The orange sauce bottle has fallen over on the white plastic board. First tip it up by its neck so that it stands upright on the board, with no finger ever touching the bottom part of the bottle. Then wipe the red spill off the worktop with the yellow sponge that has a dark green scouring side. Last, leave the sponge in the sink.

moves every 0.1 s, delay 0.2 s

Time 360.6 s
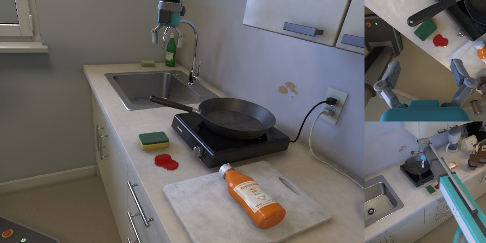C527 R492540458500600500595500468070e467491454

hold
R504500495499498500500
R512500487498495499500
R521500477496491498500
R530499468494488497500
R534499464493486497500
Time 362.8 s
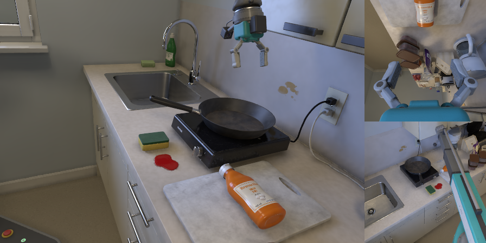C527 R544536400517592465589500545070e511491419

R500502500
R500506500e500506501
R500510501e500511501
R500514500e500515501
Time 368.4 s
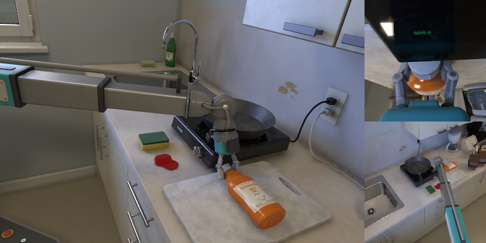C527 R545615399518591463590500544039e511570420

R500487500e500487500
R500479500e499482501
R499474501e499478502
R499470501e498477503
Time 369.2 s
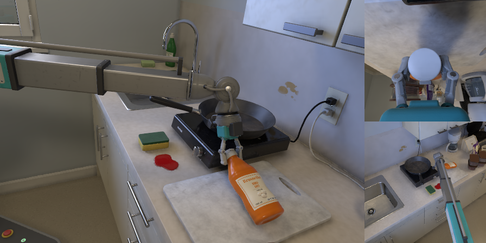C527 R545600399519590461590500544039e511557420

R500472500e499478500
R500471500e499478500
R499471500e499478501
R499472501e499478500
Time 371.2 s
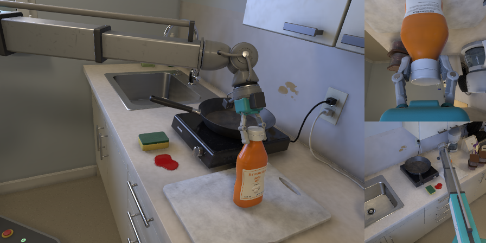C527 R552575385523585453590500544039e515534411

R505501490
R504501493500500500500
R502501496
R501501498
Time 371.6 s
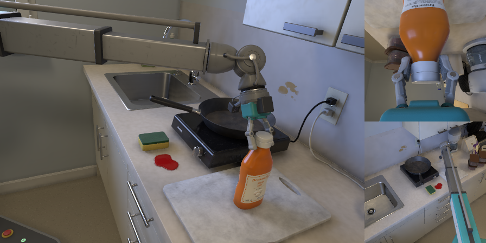C527 R554575379523585453590500544039e518534406

hold
hold
R501502499501500500531
hold
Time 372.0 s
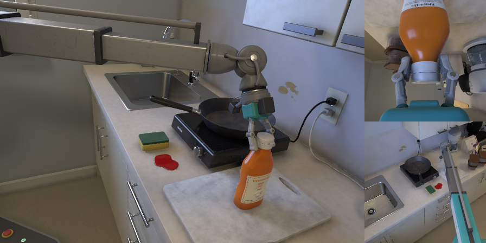C527 R555575379523585453590500544039e519534405

hold
hold
R499499500
hold
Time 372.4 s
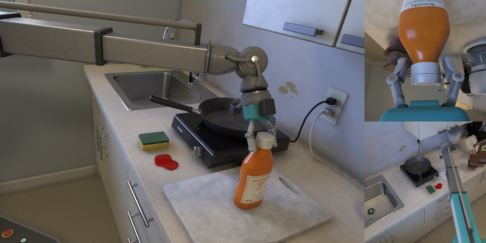C527 R555576378523586454590499544053e519534405

hold
hold
R497500506
R493500515
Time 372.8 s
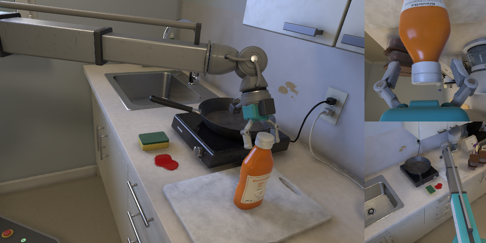C527 R555576378523586454590499544070e519534405

R486500527500501500500
R479501537502503498500
R472502542505507496500
R467503541509511493500
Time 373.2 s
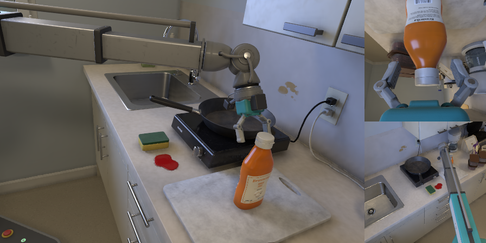C527 R551576387523586454590499543070e516534410

R465505538513516490500
R463506534517521488500
R462506531519524488500
R462505529520524489500
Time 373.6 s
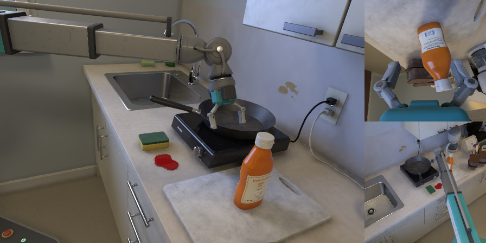C527 R537578404526589463596482523070e501534423

R463504527521525490500
R464503526521525491500
R464502526521525493500
R464501526522526494500
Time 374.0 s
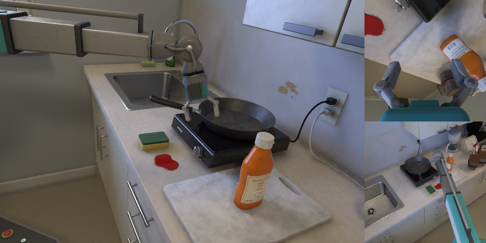C527 R520580417530593480592466480070e483534427

R463500527522526495500
R463499528522525496500
R462498530522525498500
R462497530523525499500
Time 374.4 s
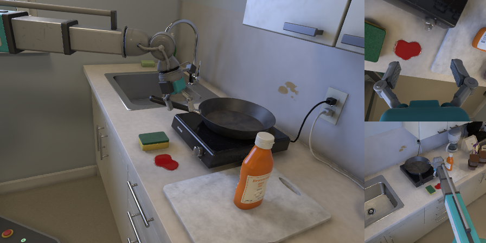C527 R505580428535594497572471437070e465534430

R466496527521522500500
R474496521516517501500
R484498514510511501500
hold
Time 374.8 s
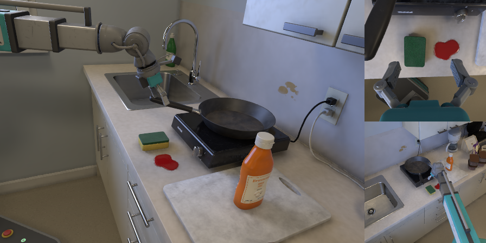C527 R489579440538591513545494411070e448534433

R499500501501501500500
hold
hold
R500502500
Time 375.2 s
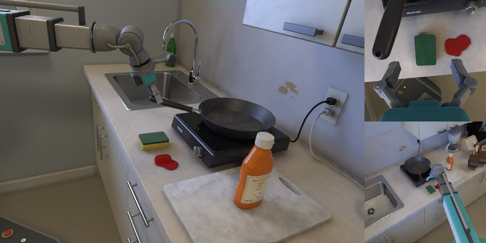C527 R487578443539591516539500408070e443534434

R500507500e500507499
R500513500e500514499
R500520500e501518500
R500526500e502522500
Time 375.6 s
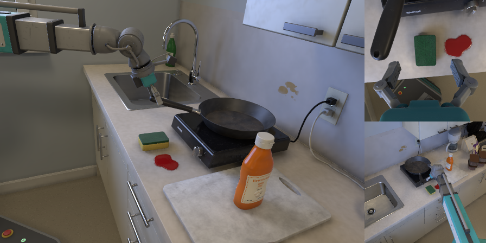C527 R487580443539591516539500408070e443535434

R500530500e503523501
R500528500e501522500
R500527500e500522500
R500527500e500522500
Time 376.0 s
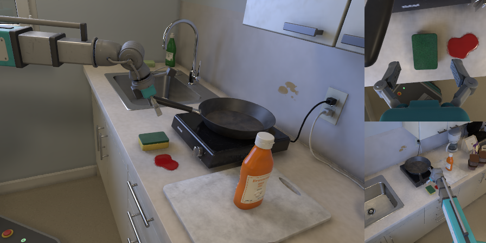C527 R487590443537591516539500408070e444544435

R500527500e500522500
R500527500e500522500
R500527500e500522500
R500526500e500522500
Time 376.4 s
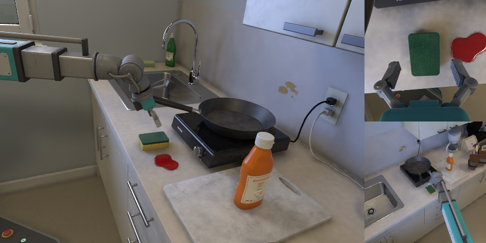C527 R487600443538591516539500408070e444554435

R500523500e498522499
R500516500e497517499
hold
hold
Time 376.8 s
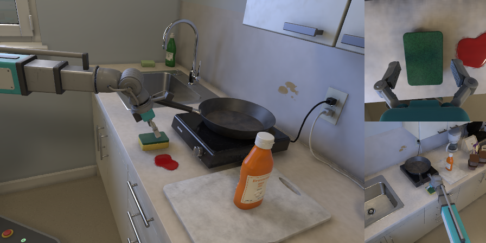C527 R487610443538591516539500408070e443564434

hold
hold
hold
R498500501
